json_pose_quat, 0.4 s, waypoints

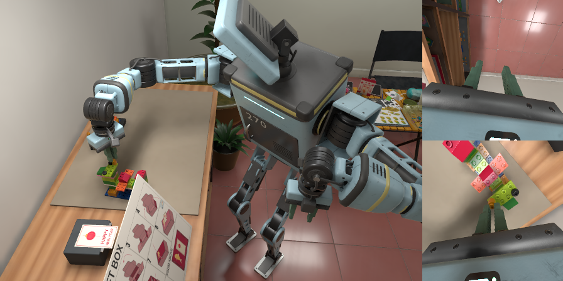R 584 -304 165, 0 -1 -100, 100 9 0, 9. L 340 301 203, 0 0 -100, -56 83 0, 40. Base. Camera 885 479 963, -52 -52 -68, -71 70 1
{"right": {"position": [0.584, -0.304, 0.165], "rotation": [0.005, 0.674, 0.739, -0.002], "gripper": 0.009}, "left": {"position": [0.340, 0.301, 0.203], "rotation": [0.001, 0.291, -0.957, -0.001], "gripper": 0.040}, "base": [0.000, 0.000, 0.000]}

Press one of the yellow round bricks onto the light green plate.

{"right": {"position": [0.584, -0.304, 0.161], "rotation": [0.000, 0.674, 0.739, -0.003], "gripper": 0.007}, "left": {"position": [0.341, 0.300, 0.203], "gripper": 0.039}}
